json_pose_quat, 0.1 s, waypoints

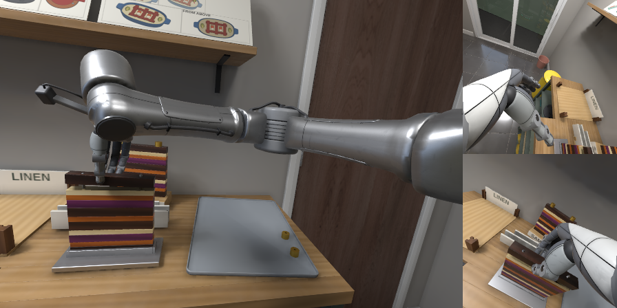R 718 -61 211, 12 11 -99, 84 -55 4, 19, tips 16 32 134, 25 67 136, 6 68 135, -11 67 131. L 575 230 370, 64 -49 -59, -36 -87 33, 104, tips 9 10 133, 25 -112 135, 7 -113 135, -11 -113 131. Base. Camera 195 89 386, 66 -72 -21, -72 -69 9
{"right": {"position": [0.718, -0.061, 0.211], "rotation": [0.021, -0.876, -0.475, -0.081], "gripper": 0.019, "thumb": [0.016, 0.032, 0.134], "index": [0.025, 0.067, 0.136], "middle": [0.006, 0.068, 0.135], "ring": [-0.011, 0.067, 0.131]}, "left": {"position": [0.575, 0.230, 0.370], "rotation": [0.233, 0.885, -0.100, 0.390], "gripper": 0.104, "thumb": [0.009, 0.010, 0.133], "index": [0.025, -0.112, 0.135], "middle": [0.007, -0.113, 0.135], "ring": [-0.011, -0.113, 0.131]}, "base": [0.000, 0.000, 0.000]}

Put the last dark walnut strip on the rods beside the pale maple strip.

{"right": {"gripper": 0.005, "thumb": [0.013, 0.048, 0.129], "index": [0.023, 0.057, 0.133], "middle": [0.006, 0.063, 0.133], "ring": [-0.011, 0.065, 0.130]}, "left": {"position": [0.575, 0.229, 0.370], "rotation": [0.233, 0.885, -0.101, 0.390]}}
